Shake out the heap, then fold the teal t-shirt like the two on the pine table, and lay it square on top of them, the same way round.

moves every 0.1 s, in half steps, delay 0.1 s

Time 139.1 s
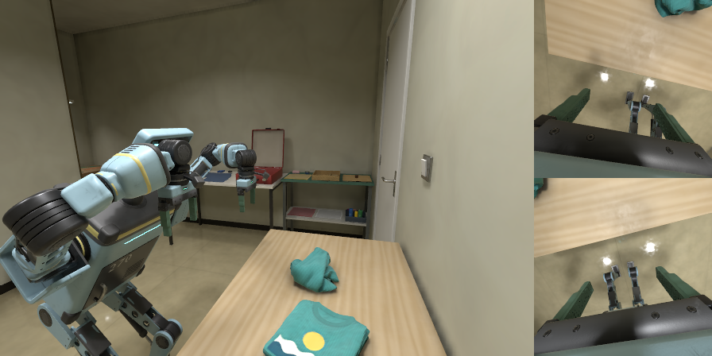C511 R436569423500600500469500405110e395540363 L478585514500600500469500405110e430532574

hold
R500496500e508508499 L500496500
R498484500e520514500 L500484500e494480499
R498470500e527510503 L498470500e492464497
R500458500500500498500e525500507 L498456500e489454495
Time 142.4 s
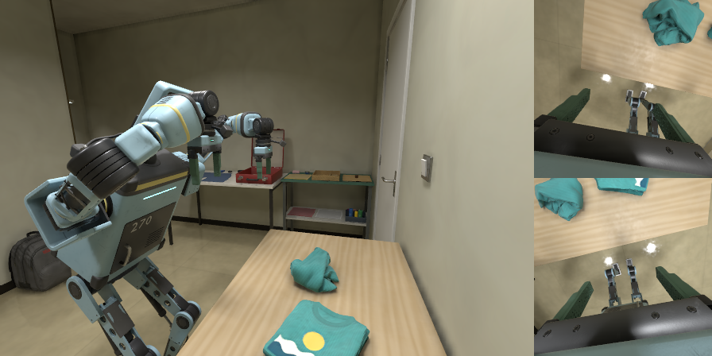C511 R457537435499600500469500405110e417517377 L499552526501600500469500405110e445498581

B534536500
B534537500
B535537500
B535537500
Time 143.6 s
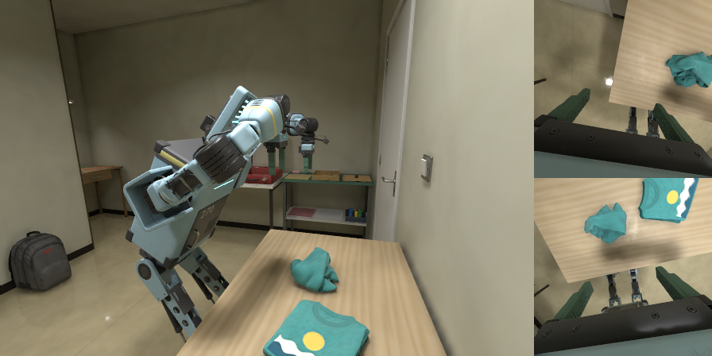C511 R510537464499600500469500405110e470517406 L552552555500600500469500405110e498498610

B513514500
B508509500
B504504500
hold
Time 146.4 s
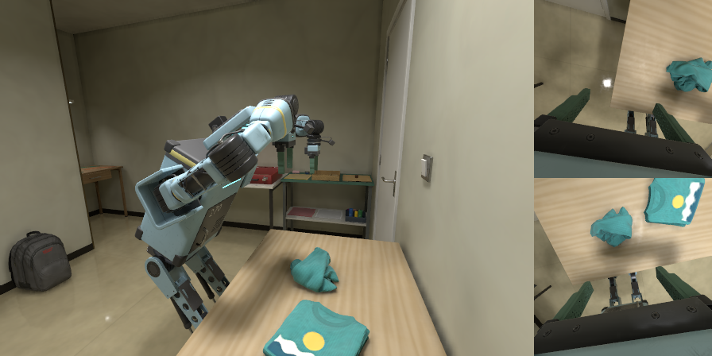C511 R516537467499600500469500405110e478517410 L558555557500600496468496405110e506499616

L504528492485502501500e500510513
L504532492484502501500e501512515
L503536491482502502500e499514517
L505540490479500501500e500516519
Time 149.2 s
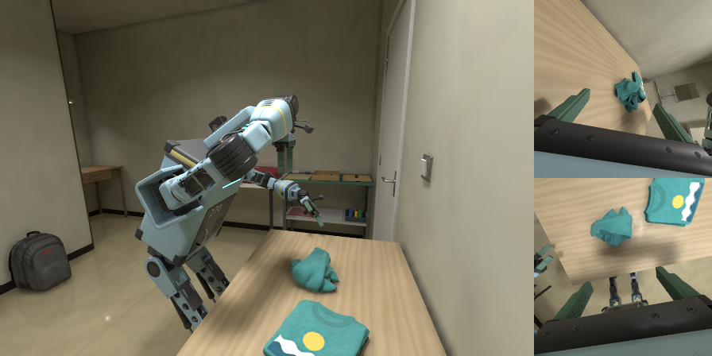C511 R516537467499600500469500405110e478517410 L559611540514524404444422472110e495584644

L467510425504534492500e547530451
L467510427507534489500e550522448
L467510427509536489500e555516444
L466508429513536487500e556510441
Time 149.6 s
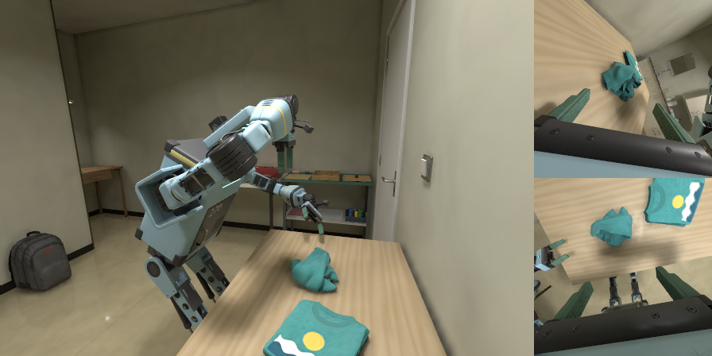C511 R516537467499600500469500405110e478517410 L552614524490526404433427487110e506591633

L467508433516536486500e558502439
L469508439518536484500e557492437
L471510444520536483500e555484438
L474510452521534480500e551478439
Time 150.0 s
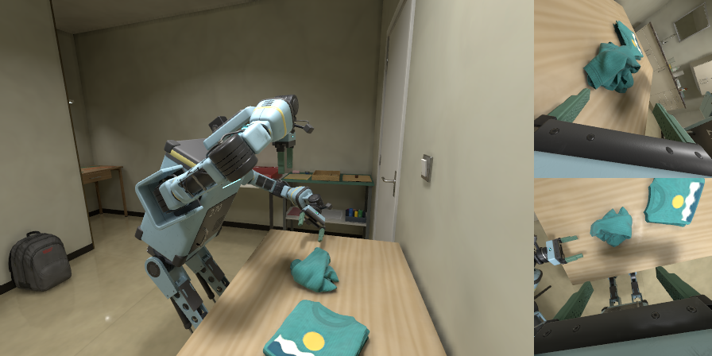C511 R516537467499600500469500405110e478517410 L545616509468539414424435499110e518592620

L480510458523532480500e549472439
L486508465524528477500e546466441
L491508472526526477500e542462442
L497506478528526476500e537458441
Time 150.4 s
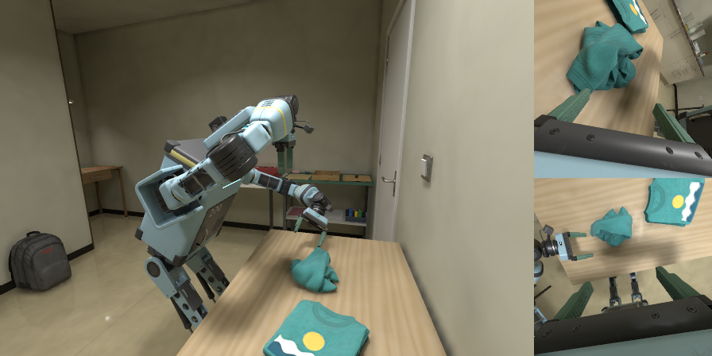C511 R516537467499600500469500405110e478517410 L541618499457558431416447508110e529586606

L503506484527524474500e534456444
L509504489527520474500e529454448
L515502493527518474500e525454449
L519496494525516475500e522450453
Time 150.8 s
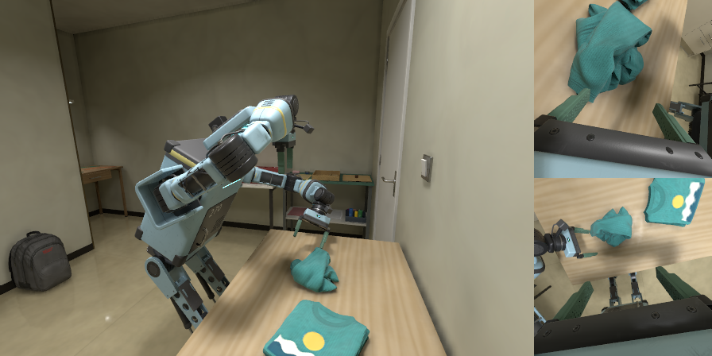C511 R516537467499600500469500405110e478517410 L541619496459578453409461514110e536577594

L521496499525514475500e517452456
L523492501523512475500e513454462
L526490502523510475500e511456463
L527490504522508476500e508458468
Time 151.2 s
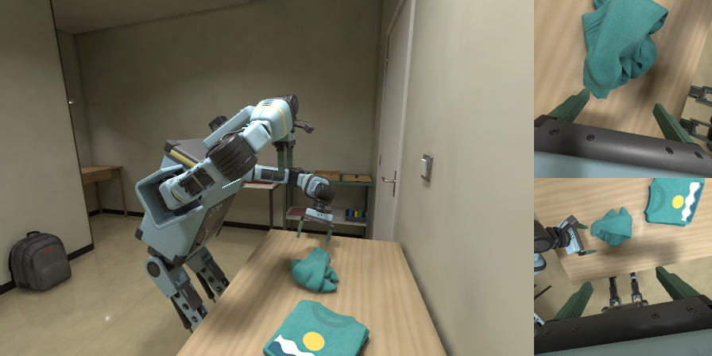C511 R516537467499600500469500405110e478517410 L546618495472592473405476519110e540566585

L525486504520506479500e505460471
L525484506516506480500e504464473
L523486507515504482500e502468480
L521486506514504485500e501472479
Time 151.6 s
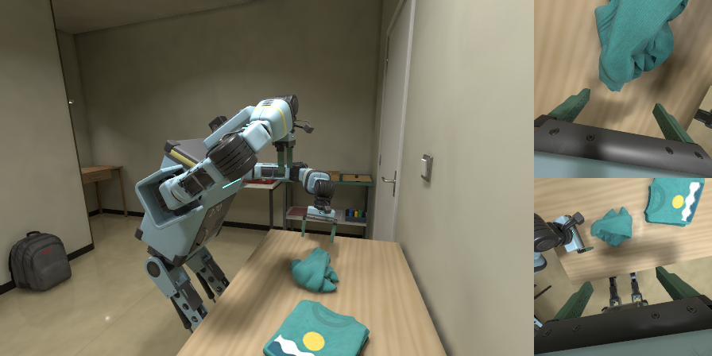C511 R516537467499600500469500405110e478517410 L552615496487598489403490521110e542558578

L518488504513502487500e500476481
L516488503509502489500
L511490503506502492500
L507494502504502494500
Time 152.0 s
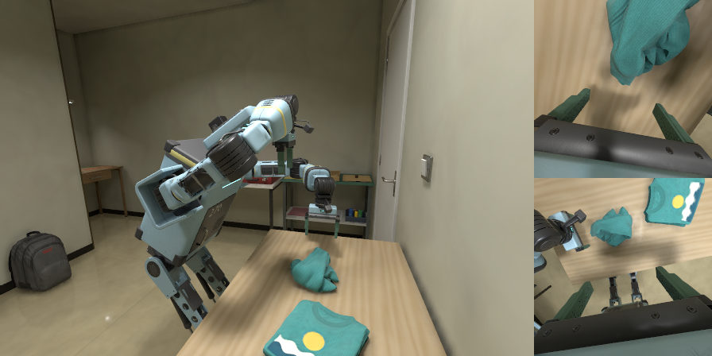C511 R516537467499600500469500405110e478517410 L556612497497600498403498522110e542553574

L504498501503500497500
hold
hold
hold
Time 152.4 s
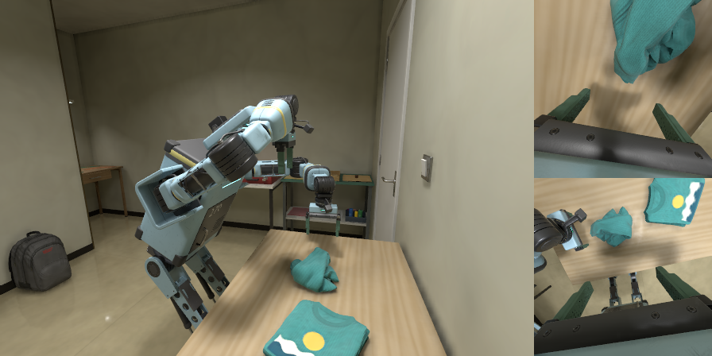C511 R516537467499600500469500405110e478517410 L557612498500600500403500523110e542552573

L500518494500502500480
L499540485500506500500
L498560480500508500500
L496570476499510498500e498530473
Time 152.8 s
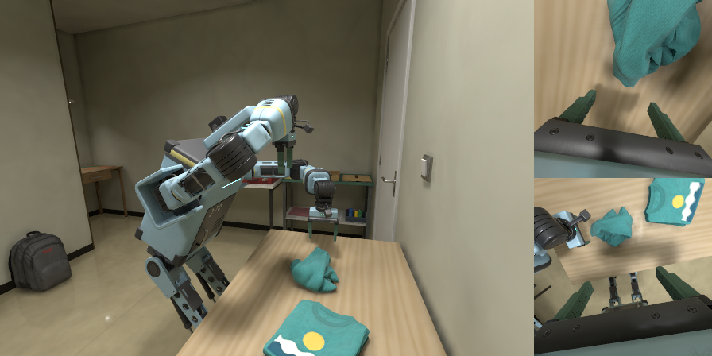C511 R516537467499600500469500405110e478517410 L557617495500600500403500526090e542554572

L496574474499510498500
L498572473500510500500
L497562478500508500500
L499546484499506498500
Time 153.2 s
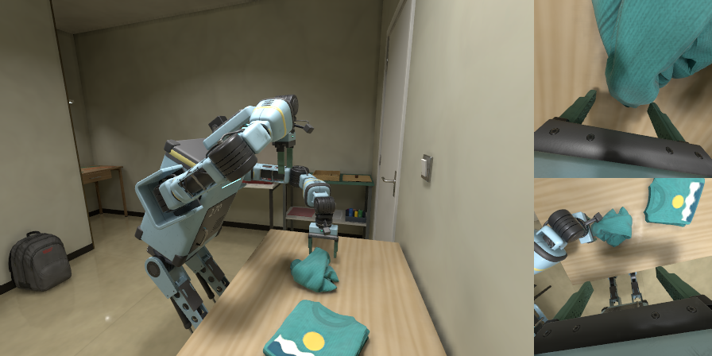C511 R516537467499600500469500405110e478517410 L556633490500600500406500533090e541562565

L499526492
hold
hold
hold
L500500500500500500460
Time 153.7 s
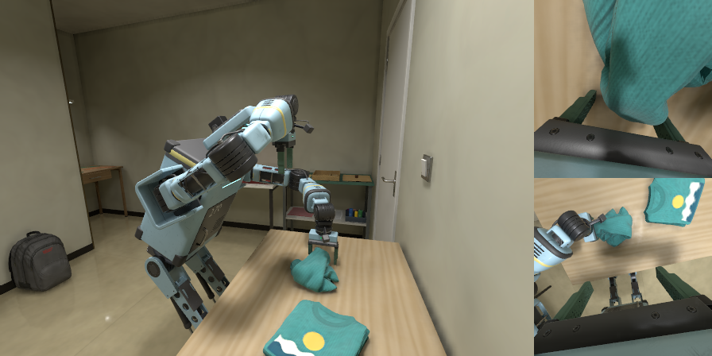C511 R516537467499600500469500405110e478517410 L556638488501600500406500534090e540566562

L500500500500500500460
L500500500500500500460
L500500500500500500460
L500500500500500500490
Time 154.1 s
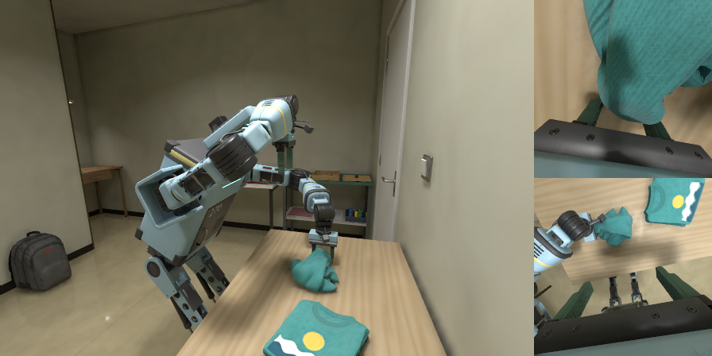C511 R516537467499600500469500405110e478517410 L556638488501600500406500534053e540566562

L500500500500500500490
L500500500500500500490
L500500500500500500490
L500500500500500500490
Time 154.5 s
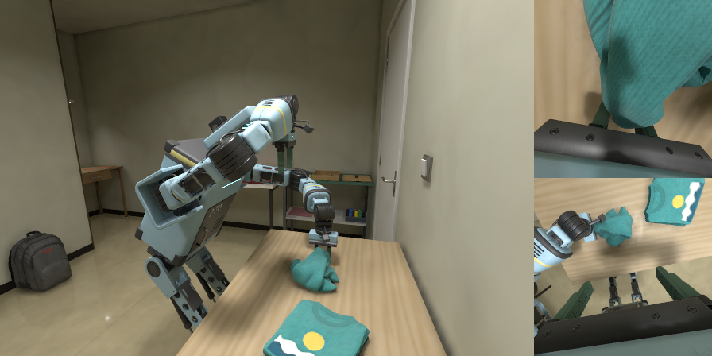C511 R516537467499600500469500405110e478517410 L556638488500600500406500535031e540566562

L500500500500500500490
L500500500500500500490
L500500500500500500490
L500500500500500500494
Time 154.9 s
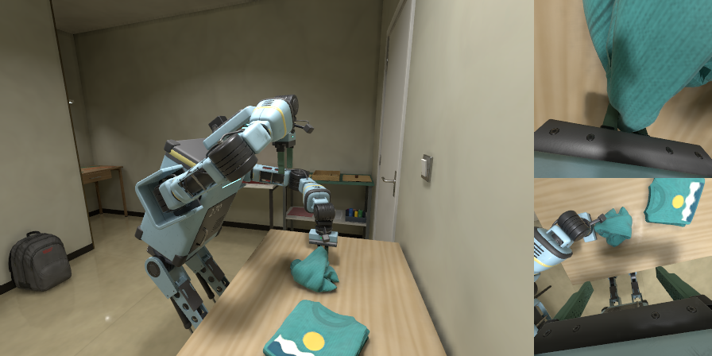C511 R516537467499600500469500405110e478517410 L556638488500600500406500535012e540566562

L500500500500500500495
hold
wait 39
L500496500
L501490502
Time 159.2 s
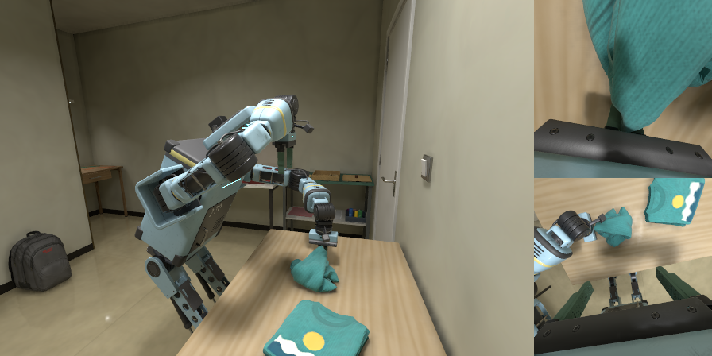C511 R516537467499600500469500405110e478517410 L556637488500600500406500535006e540566562

L503478501
L503466501
L501452502500498500500e504470507
L499444503e504464507
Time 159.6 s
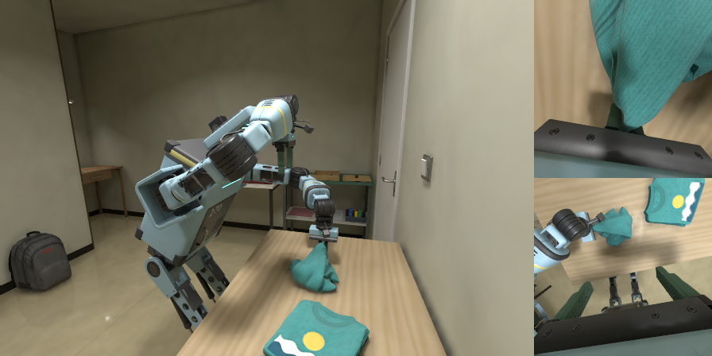C511 R516537467499600500469500405110e478517410 L556632489501600500406500534006e540563563

L501430504500496500500e504462511
L504422505e503460509
L504414505501496502500e501458510
L501406504501496502500e499450504
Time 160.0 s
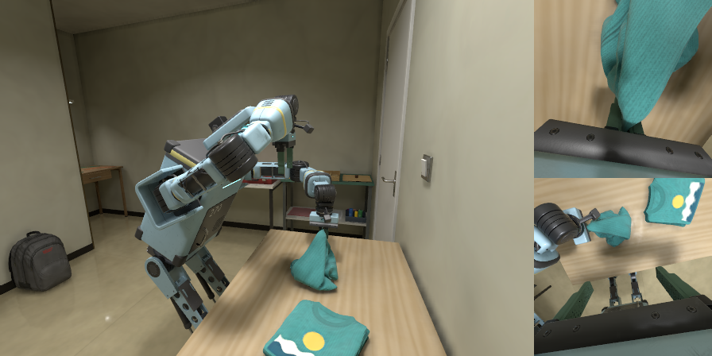C511 R516537467499600500469500405110e478517410 L557616490500600500405500532006e541555565

L501404504500496500500
L502406506498496501500
L502410506492494503500
L503408503486492502500
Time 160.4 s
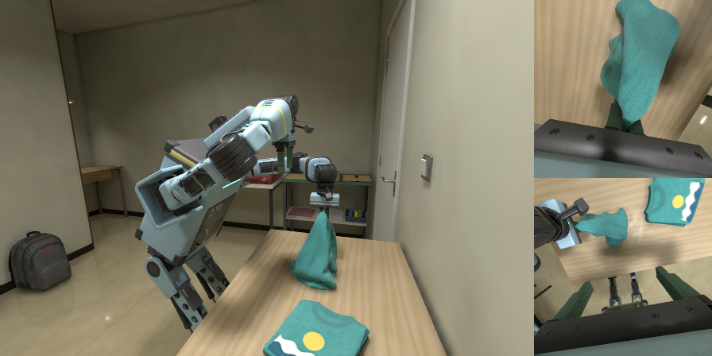C511 R516537467499600500469500405110e478517410 L557596491500600499404500529006e541545567

L500410500478490503500e497468537
L500412500472488503500e496470546
L498414501470486504500e497480547
L498414501470486504500e495482544
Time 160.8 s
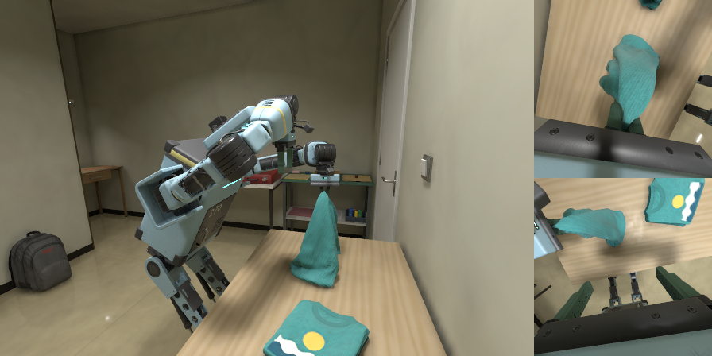C511 R516537467499600500469500405110e478517410 L557576491499598481402503521006e540538574

L498416501470488504500e494482544
L498412501468488504500
L498410501468486504500
L498414501470486504500
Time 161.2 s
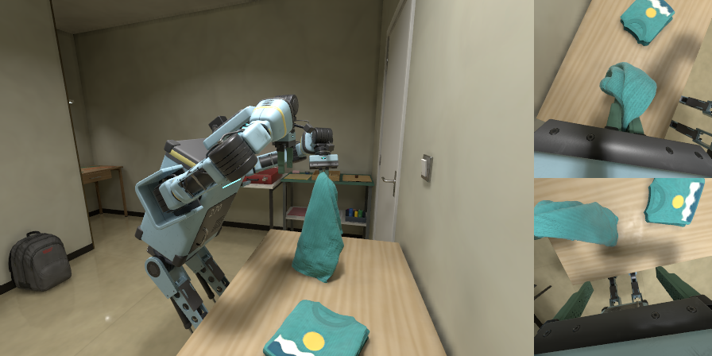C511 R516537467499600500469500405110e478517410 L556557491499591459401504510006e539534583

L497410499469488502500
L497408499469490502500e492484526
L497404499469492502500e490480522
L497402499470492499500e491482518
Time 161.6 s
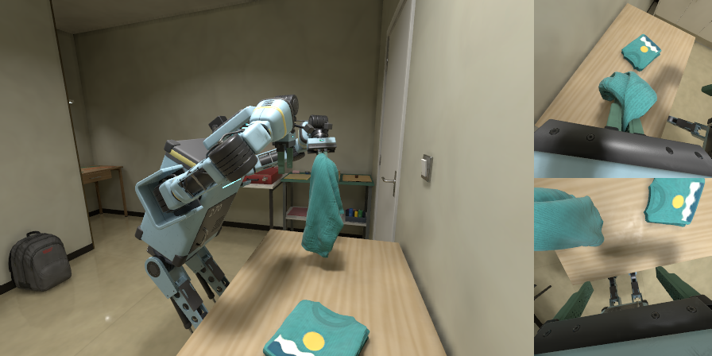C511 R516537467499600500469500405110e478517410 L556537491502579439400503501006e537532590

L497402499470494499500e492484513
L499400498470494499500e491482511
L499402498470494499500e492484509
L497400499470494499500e493482504
